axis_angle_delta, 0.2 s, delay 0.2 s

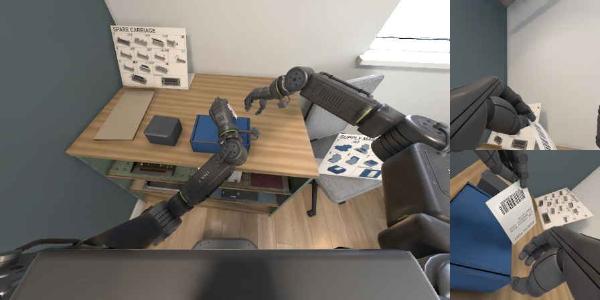R 608 -112 937, 8 12 -99, 49 86 14, 26, tips 13 20 105, 18 59 105, 3 59 106, -11 59 102, -24 61 92. L 570 -2 1003, 94 -9 -32, -32 -53 -78, 0, tips 8 -40 102, 17 -38 104, 3 -44 106, -10 -42 102, -23 -44 92. Base. Head 0 54. Camera 126 1 1340, 58 0 -82, 0 -100 0

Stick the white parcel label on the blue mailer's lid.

right position: 0.0 -0.2 -0.1; rotation: 0.85 -0.15 0.51 0.1; gripper: 2.7; thumb: 0.0 0.0 0.0; index: 0.0 0.0 0.0; middle: 0.0 0.0 0.0; ring: 0.0 0.0 0.0; little: 0.0 -0.1 0.0
left position: 0.0 -0.2 0.0; rotation: -0.03 0.63 0.77 0.1; thumb: 0.6 -1.4 -0.6; index: 0.0 0.6 -0.3; middle: 0.1 0.7 -0.3; little: 0.0 0.0 0.0
base: -1.2 -10.1 9.7
head: 0.0 -0.1
